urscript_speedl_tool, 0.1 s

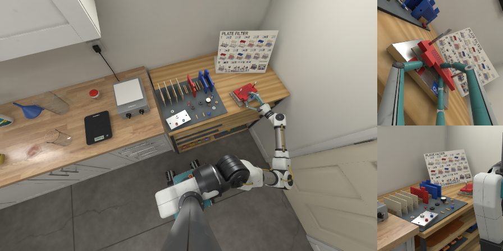R 448 921 610, -47 16 87, 74 -45 49, 29, tips 0 -30 199, 5 2 196, -23 16 199. Base. Camera 973, -1 93 36, 100 1 0

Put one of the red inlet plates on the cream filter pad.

speedl(in_tool([0.000, 0.000, 0.000, 0.00, 0.00, 0.00]), a=5)
rq_move(214)
set_thumb([0.000, -0.021, 0.010])
set_index([0.138, 0.081, 0.049])
set_middle([-0.067, -0.030, 0.013])
set_base([0.000, 0.000, 0.00])
